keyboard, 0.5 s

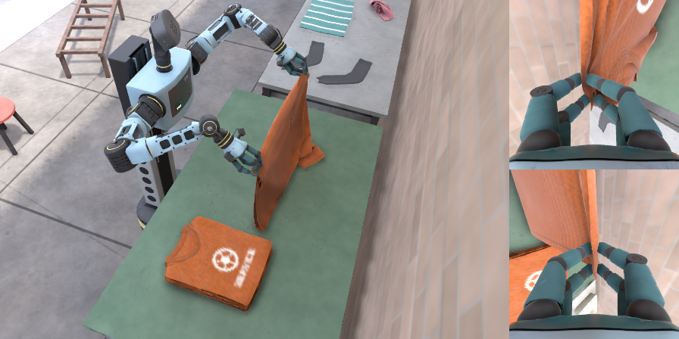R 49 1013 857, 72 64 -27, 60 -77 -22, 0, tips 18 -6 131, 19 10 131, -19 9 131, -19 -6 131. L 255 1012 1420, 72 64 -26, -60 77 22, 0, tips 19 -4 127, 19 -20 130, -19 -12 133, -19 6 131. Base. Camera 1366, 3 76 64, 100 -4 0

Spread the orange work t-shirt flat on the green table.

R> d3 f2 s1 L> d3 f2 s1 x1
